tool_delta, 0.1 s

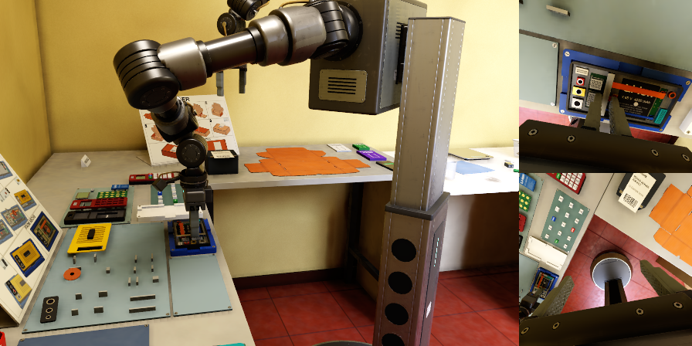R -90 141 1510, 0 100 0, 54 0 84, 110. L -157 449 1059, 0 100 0, -23 0 97, 14. Base. Camera 476, 0 27 96, 100 -2 0

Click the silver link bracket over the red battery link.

R500500500 L502500496500500500500 B500500500
